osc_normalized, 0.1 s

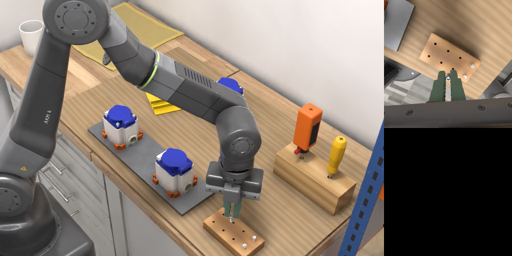R 406 -317 111, 0 -1 -100, 59 -81 1, 8. Base. Camera -133 -793 991, 49 56 -67, 75 -66 1

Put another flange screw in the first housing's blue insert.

[0.019, 0.127, 0.039, 0.000, 0.000, 0.000, 0.89, 0.000, 0.000, 0.000]
